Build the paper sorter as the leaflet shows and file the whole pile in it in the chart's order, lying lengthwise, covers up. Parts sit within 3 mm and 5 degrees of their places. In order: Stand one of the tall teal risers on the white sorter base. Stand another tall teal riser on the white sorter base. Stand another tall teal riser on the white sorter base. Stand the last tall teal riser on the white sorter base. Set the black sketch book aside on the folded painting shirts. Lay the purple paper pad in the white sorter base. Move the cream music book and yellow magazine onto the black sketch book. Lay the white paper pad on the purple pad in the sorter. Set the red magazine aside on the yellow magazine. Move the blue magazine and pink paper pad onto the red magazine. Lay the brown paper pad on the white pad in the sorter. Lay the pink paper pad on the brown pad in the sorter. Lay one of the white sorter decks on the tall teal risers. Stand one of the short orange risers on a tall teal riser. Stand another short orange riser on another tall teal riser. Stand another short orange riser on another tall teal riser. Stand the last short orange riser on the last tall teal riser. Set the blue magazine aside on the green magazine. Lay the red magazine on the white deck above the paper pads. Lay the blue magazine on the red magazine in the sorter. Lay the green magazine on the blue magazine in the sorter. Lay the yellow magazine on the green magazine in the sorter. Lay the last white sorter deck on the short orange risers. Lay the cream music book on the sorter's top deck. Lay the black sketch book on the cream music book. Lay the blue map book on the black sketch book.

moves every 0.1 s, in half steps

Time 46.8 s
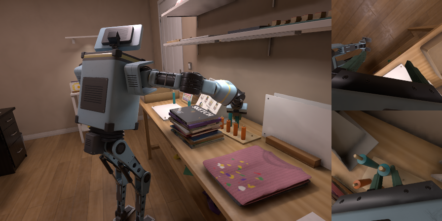C519 R604614528525582551590500456023e525543466 L396566667500600500556500583110e322529668

R495416504
R488404509500502500500e482498481
R481400516e479498482
R472400524502504501500e484494485
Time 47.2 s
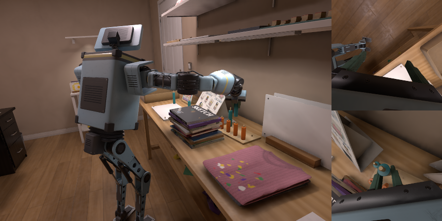C519 R602593530526582551589500455023e521542462 L396566667500600500556500583110e322530668

R460408533e488494489
R449414541500502500500e490492490
R437436550499502502500e492494494
R428450559499502502500e495496496
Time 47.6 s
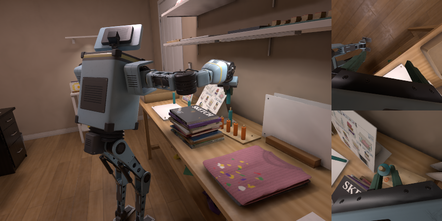C519 R591575539527582550588500452023e519540460 L396566667500600500556500583110e322529668

R423462565500504500500e500498500
R423472569
R421484571500502503500
R421490571500504503500
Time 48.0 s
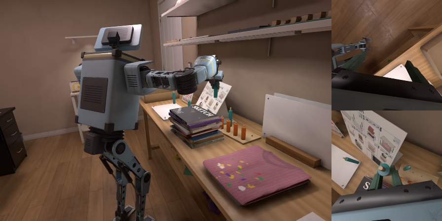C519 R573569553528582549587500450023e520539461 L396566667500600500556500583110e322529668

R423492575500504500500
R425496576
R427500577500502500500
R427504577499504502500
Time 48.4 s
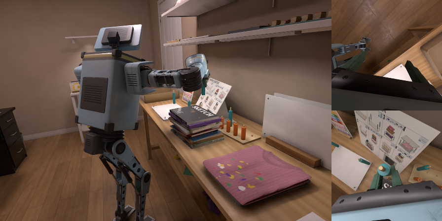C519 R557568570530582549585500448023e527537468 L396566667500600500556500583110e322529668

R427508580499504502500
R430512580500504500500
R431514581500504500500
R431514581500504500500e551500609
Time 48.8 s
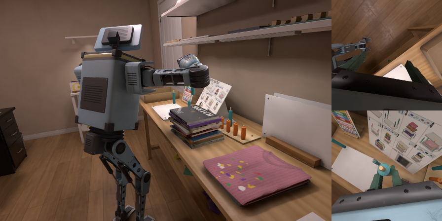C519 R541570588531582548584500445023e540538487 L396566667500600500556500583110e322529668

R431518581500504500500e543496615
R434518581501504498500
R434522581500504500500
R433522582500504500500
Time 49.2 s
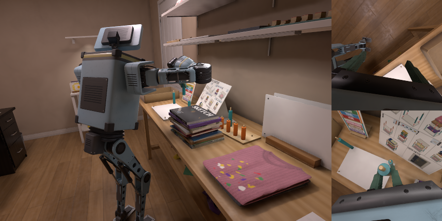C519 R526574606533582547582500443023e548538514 L396566667500600500556500583110e322529668

R433522582500504500500
R431520581e490506630
R431520578500502500500e479504624
R431520578500504500500e469506622
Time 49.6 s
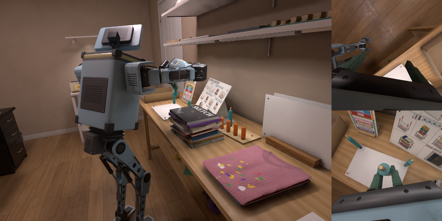C519 R511579624534582546580500441023e546540543 L396566667500600500556500583110e322529668

R431522578500504500500e461510616
R431522578e453512610
R428520579501502498500e446512602
R428518576501504498500e438510596
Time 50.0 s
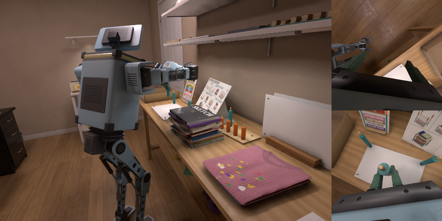C519 R495584641535582545579500438023e536543567 L396566667500600500556500583110e322529668

R428520576e434510588
R428524576502502501500e431512581
R428520576502502501500e425510576
R428522576502502501500e420512570
